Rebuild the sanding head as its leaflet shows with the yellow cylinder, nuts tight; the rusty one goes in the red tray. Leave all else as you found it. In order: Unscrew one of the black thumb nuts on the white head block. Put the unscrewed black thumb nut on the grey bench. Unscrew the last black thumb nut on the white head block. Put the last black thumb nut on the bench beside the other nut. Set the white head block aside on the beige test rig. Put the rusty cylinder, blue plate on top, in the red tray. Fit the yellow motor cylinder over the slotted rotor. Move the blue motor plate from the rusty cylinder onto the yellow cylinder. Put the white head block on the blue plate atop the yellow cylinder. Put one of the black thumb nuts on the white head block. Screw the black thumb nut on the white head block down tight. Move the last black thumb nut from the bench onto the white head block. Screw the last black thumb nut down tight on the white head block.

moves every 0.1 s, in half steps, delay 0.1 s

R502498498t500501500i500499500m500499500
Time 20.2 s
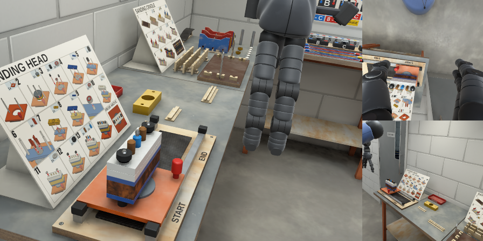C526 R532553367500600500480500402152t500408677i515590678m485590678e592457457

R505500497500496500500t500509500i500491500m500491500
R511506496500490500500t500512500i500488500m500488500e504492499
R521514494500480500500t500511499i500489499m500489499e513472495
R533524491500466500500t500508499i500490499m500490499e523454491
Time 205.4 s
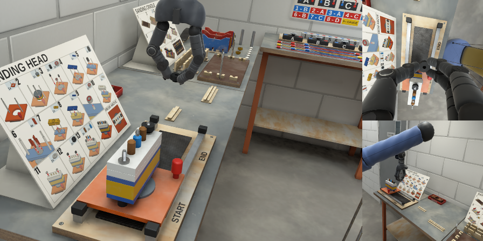C526 R499572444500600501598500482015t500482676i515519678m485519677e553451527

R459498376498492500500e424498410
R460498376498494502500e427500407
R460498376498494502500e433504404
R460498378498494500500e439506403
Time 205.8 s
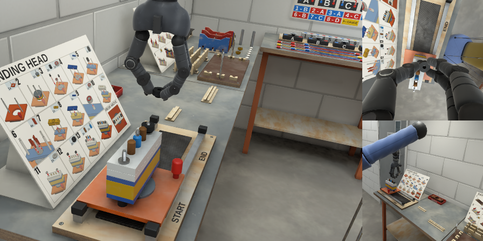C526 R490572418500600501599500487015t500482676i515519678m485519677e537450505

R462498379498494500500e444506399
R465502391498494502500
R474510414
R482522443498496502500
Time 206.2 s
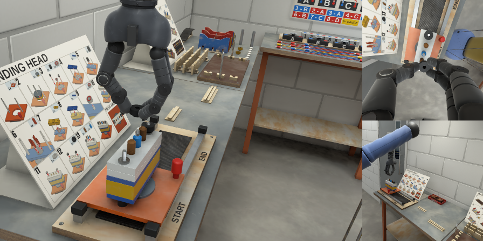C526 R481573395501600501600500491015t500482676i515519678m485519677e527451485

R491538469
R497542486
R501536494
R502520498
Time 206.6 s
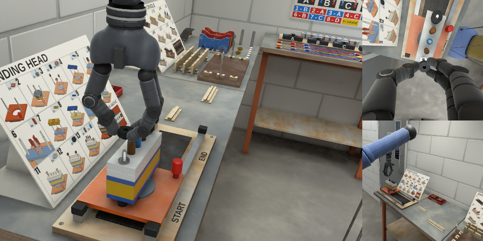C526 R479580389500600500600500492015t500482676i515519678m485519677e523457482

R504508497
hold
hold
hold
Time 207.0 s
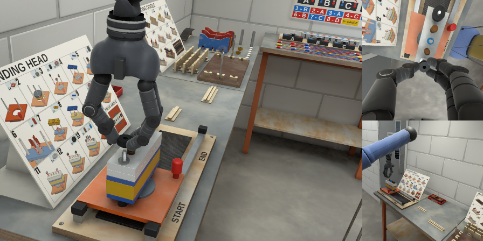C526 R479582389500600500600500492015t500482676i515519678m485519677e522458482

hold
hold
R502502498
R502506498e499500494
R502510498e497506495
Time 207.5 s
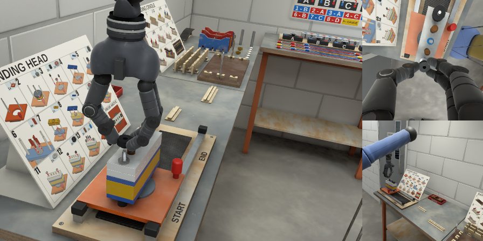C526 R479583389500600500600500492015t500482676i515519678m485519677e522458482

R502510498
R502510498
R500508498
R502504498
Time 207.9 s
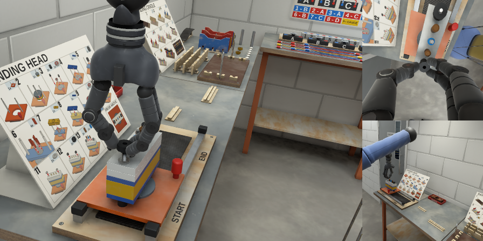C526 R479586389500600500600500492015t500482676i515519678m485519677e522459481

R502500498t500516493i500485494m500485494
hold
hold
R502504498
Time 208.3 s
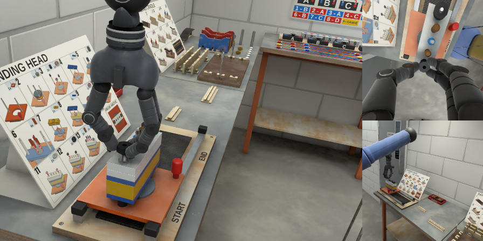C526 R479586389500600500600500492015t500482676i515519677m485519677e522460481

R502512498
R502514498
R502510498500506500500
R502504500500540500500
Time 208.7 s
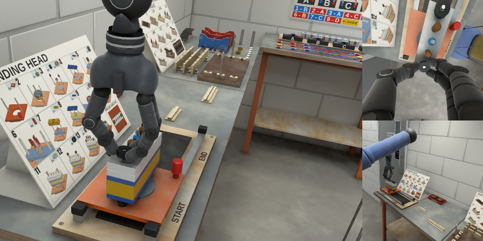C526 R479589389500600500600500491015t500482676i515519677m485519677e521461481

R502500502502574500500e490528510
R502502502502592500500
R502500500502596500500e490530512
R502500502500598500500
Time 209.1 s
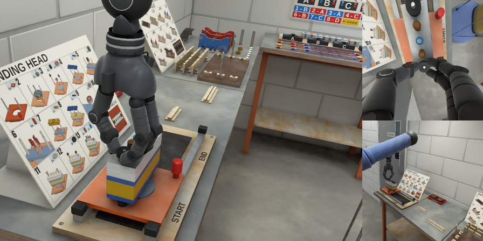C526 R479589389500600500577500437015t500482676i515519677m485519677e519467484

R502500500500592500500e494526511
R502496500500558500500e500502502
R502492498502522500500
R500490498e503486493
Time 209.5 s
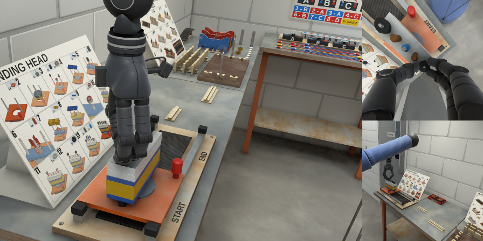C526 R480589390500600500543500410015t500482676i515519677m485519677e519468485

hold
R502492498500500502500
hold
hold
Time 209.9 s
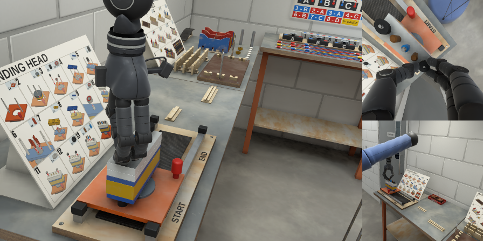C526 R480589390500600500543500410015t500482676i515519677m485519677e519467485

Rt500512495i500489496m500489496
Rt500504499i500496499m500496499
Rt500499500i500501500m500501500
Rt500498500i500502500m500502500
Rt500497499i500503499m500503499
Rt500496499i500503499m500503499
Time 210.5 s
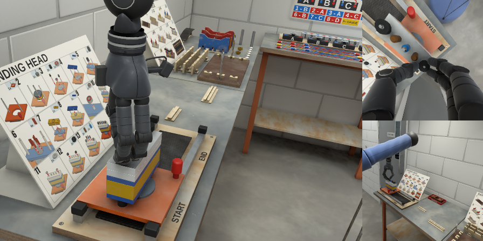C526 R480588390500600500543500410020t500479676i515522678m485522678e519467485

Rt500493500i500506500m500507500
R502498498t500494501i500506501m500505501
Ri500503501m500503501
hold
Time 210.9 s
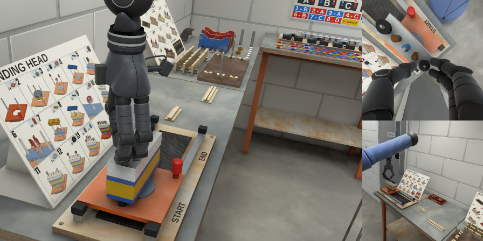C526 R480588390500600500543500410032t500473676i515527678m485527678e519467485

R502498498500494500500t500499500
R503502495500460500500
R503506495500422500500e504482489
R505504497500404500500
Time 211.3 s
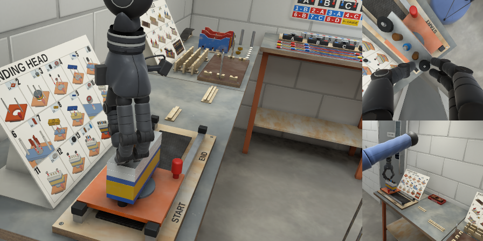C526 R480588389500600500559500420034t500471676i515528678m485528678e519465483

R507500503500400500500
R511498512500418502500
R516498525500456502500
R509496531
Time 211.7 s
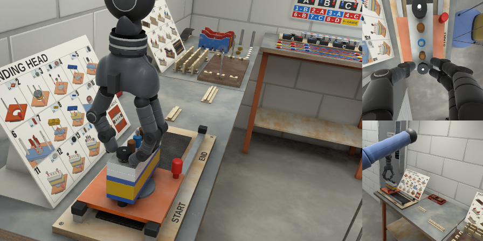C526 R481589391500600500595500470034t500471676i515528678m485528678e522460484

R490496529e508500521
R479498515e501500504
R488498490
R497498474
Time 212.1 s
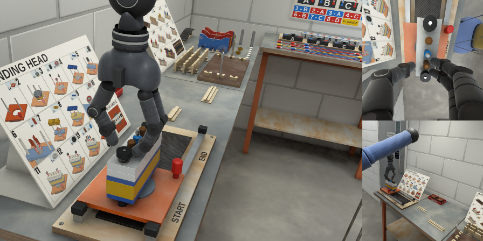C526 R479589396500600500596500472035t500471676i515528678m485530678e523460486

R494498471m500497500
R488498472m500495499
R486498474
R490498473m500492498
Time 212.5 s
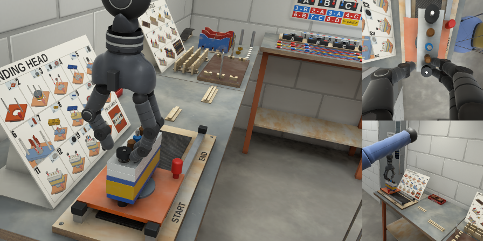C526 R478589391500600500596500472037t500471676i515528678m485533679e521461481

R495498475m500491498
R496498472m500492498
R494498471m500496499
R489498470i500493498m500502500
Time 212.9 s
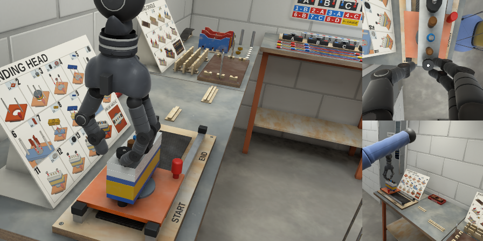C526 R477589387500600500596500472035t500471676i515533679m485524677e519461477

R482498473i500491498m500503501
R494498481i500489497m500503501
R521498492i500488497m500502501e502498502
R543498501i500489497e507494515
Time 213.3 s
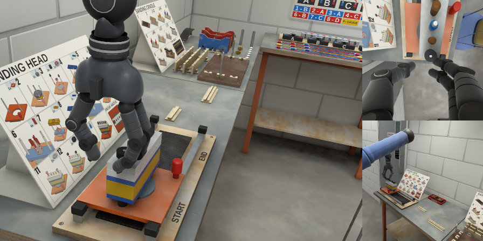C526 R475589382500600500596500472034t500471676i515530678m485526678e518461474

R547496509e508496521
R535496513i500498500e507498523
R516498517i500504501
R506500517i500505502
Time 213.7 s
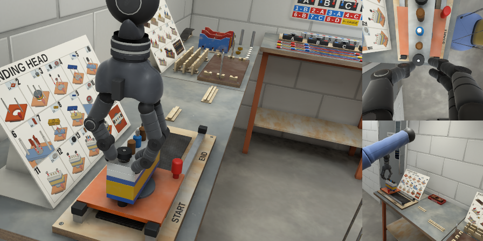C526 R482589385499600500596501472033t500469677i515522676m485527678e520460478

R506500519i500505502
R510498518t500504499i500503501
R514498519t500505499
R518498517t500506499
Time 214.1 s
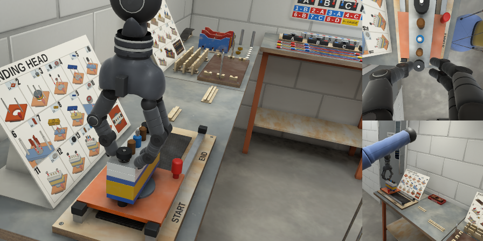C526 R483589389499600500596501472038t500467677i515527678m485527678e522460482

R521498514t500508499
R513498514
R494498520t500508498
R476498521
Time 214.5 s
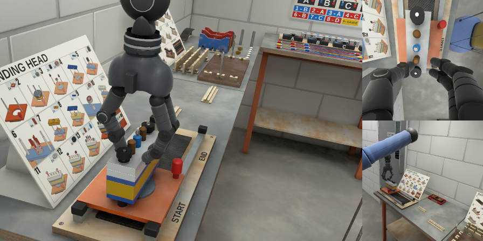C526 R485589393499600500596501472033t500471677i515528678m485527678e523460486

R466500522
R469500509t500498501
R486498491500500500500t500496501
R497496476e494498479
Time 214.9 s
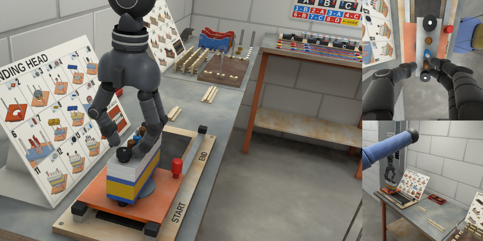C526 R479589396500600500596500472032t500474676i515528678m485530679e523461487

R494498471m500497499
R488498470m500495499
R486498472
R490498473m500492498
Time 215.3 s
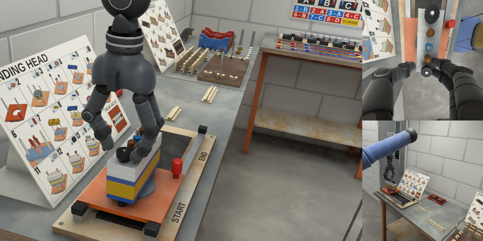C526 R478589391500600500596500472036t500472676i515528678m485533679e521461481

R497498474m500491498
R496496472m500492498
R494498471i500495499m500497500
R490498471i500493498m500502500
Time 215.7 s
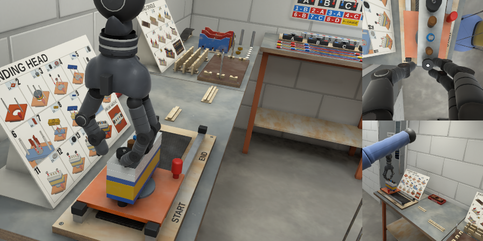C526 R477589387500600500596500472035t500471676i515533679m485524677e519461477

R482498475i500491498m500504501
R492498481i500490498
R520498490i500488497
R543498499i500489497
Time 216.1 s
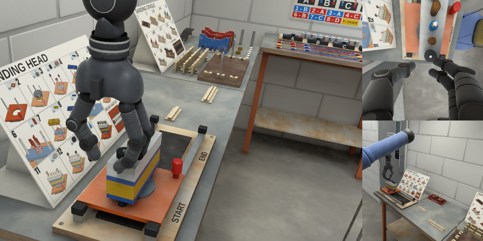C526 R475589382500600500596500472035t500471676i515531679m485527678e518462474

R547496509i500493498e508494519
R535496513i500499500
R516498517i500504501
R506500517i500505502
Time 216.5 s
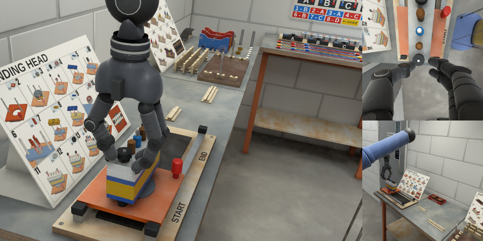C526 R482589385499600500596501472034t500469677i515522676m485527678e520460479

R506500519
R510498520t500504499
R514498518t500505499i500501500
R517498515t500507499i500501500
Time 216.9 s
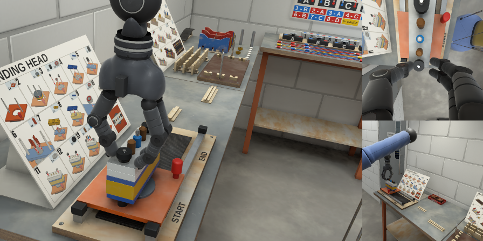C526 R483589389499600500596501472038t500467677i515527678m485527678e521460483

R519498512
R513498514t500508498
R496498519t500508498
R484498520t500507498
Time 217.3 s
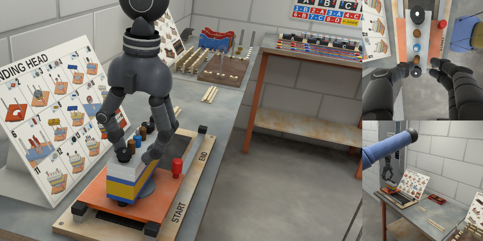C526 R485589393499600500596501472034t500471677i515527678m485527678e523461486

R486498513
R496498503t500499500
Rt500496501
hold
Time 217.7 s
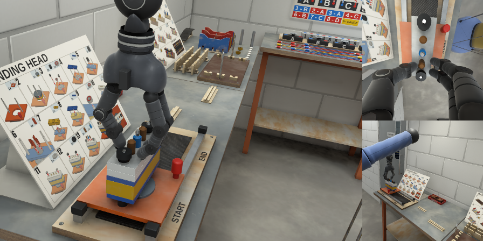C526 R483589395500600500596500472030t500475675i515527678m485527678e523461487

Rt500497501
hold
hold
R487498505e500500498
R473498508e499498496
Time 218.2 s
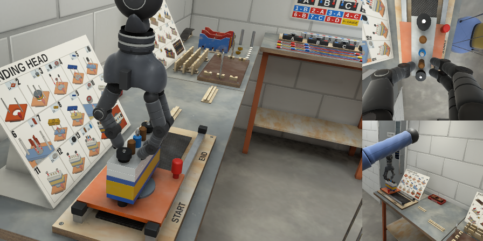C526 R483589395500600500596500472033t500472677i515527678m485527678e523460487

R479498496e494504491
R494498481
R496498472
R490498471m500496499
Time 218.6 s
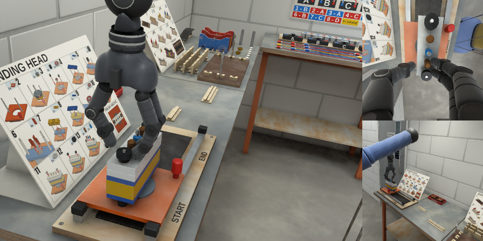C526 R479589395500600500596500472035t500471677i515528678m485531679e522461484

R486498472m500494499
R488498474m500492499
R492498473m500491498
R496498472m500492498
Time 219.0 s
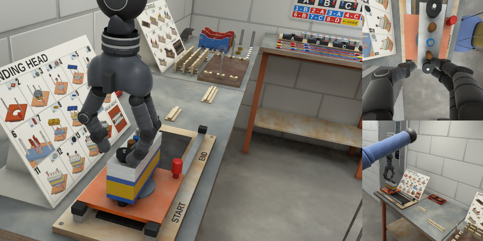C526 R477589389500600500596500472036t500471677i515530679m485530679e520461480

R496498472i500496499m500494498
R492498471i500493498m500501500
R484498473i500492498m500503501
R485498477i500490498
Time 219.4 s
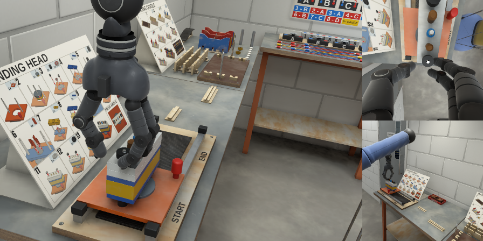C526 R476589384500600500596500472035t500471677i515534679m485524677e518462475

R510498488i500489498m500502501e499500494
R536498498i500488497e506494509
R546498507
R541496512i500496499
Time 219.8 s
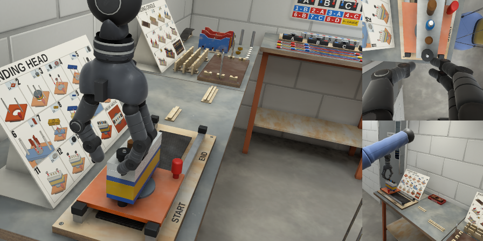C526 R478589383500600500596500472031t500471677i515523677m485527678e519461476

R524498515i500503501
R508498517i500505502
R506500519i500505502
R510500518t500504499i500503501
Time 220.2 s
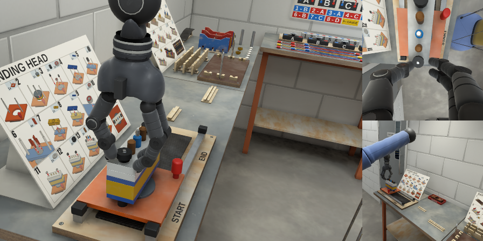C526 R482589386499600500596501472035t500468677i515525678m485527678e520461480

R512498518
R514498518t500506499
R519498514t500508498
R519498512t500508498
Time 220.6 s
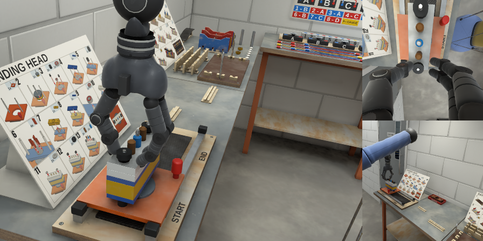C526 R484589391499600500596501472037t500467677i515527678m485527678e522461484

R504498518t500508498
R482498522t500508498
R468498523
R466498515t500501500e500502500
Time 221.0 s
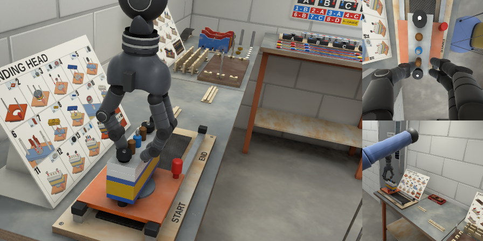C526 R483589395500600500596500472029t500475675i515527678m485527678e523461488

R479498498t500496501
R494498479
R496498470t500496501
R489498470m500496499
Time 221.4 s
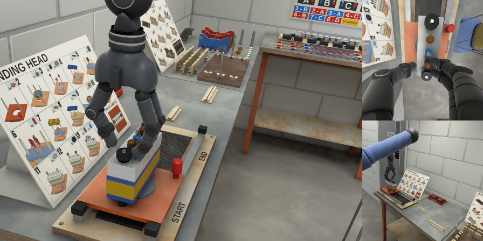C526 R479589394500600500596500472034t500472676i515528678m485531679e522461484

R486498474m500494498
R488498474
R495498475m500491498
R499498474m500492498
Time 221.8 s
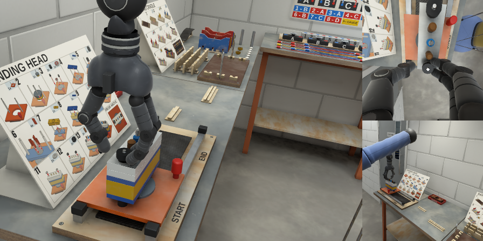C526 R477589389500600500596500472036t500471677i515530679m485530678e520462480

R496498470i500496499m500494499
R489498470m500501500
R484498473i500492498m500503501
R485498479i500491498
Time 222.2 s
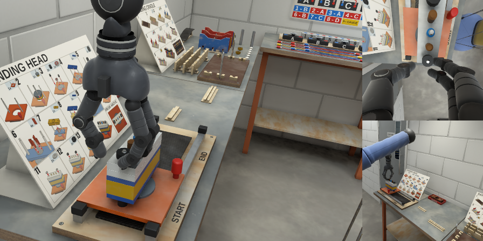C526 R476589384500600500596500472036t500471677i515534679m485524677e518462475

R510498488i500489498e498498492
R536498497i500489497
R546498507i500491498m500501500
R541498512i500498499
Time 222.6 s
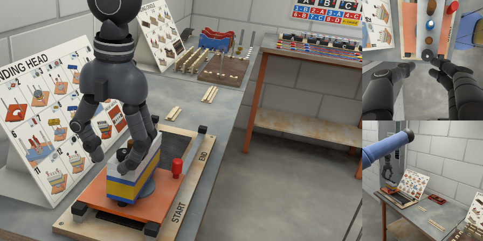C526 R479589383500600500596500472032t500471677i515524677m485527678e519461476

R524498515i500503501
R508498517i500505501
R506500517t500503499i500504501
R510498518t500504499
